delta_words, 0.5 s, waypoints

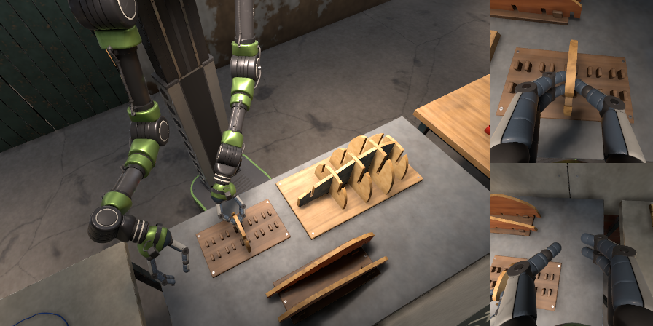R -271 790 177, 42 71 -57, -81 0 -59, 29, tips 0 -24 146, 12 22 147, -12 22 147. L -133 944 390, 31 71 -63, -90 0 -43, 6, tips 0 10 145, 12 -13 147, -12 -13 147. Base. Camera 1044, -9 83 56, 99 11 0

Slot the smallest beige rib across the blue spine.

R right 0 open 1t500500500i500500500m500500500 L right 64 up 62 away 31 ccw 1 tipright 1 close 6t500478488i500518492m500518492 B500500500
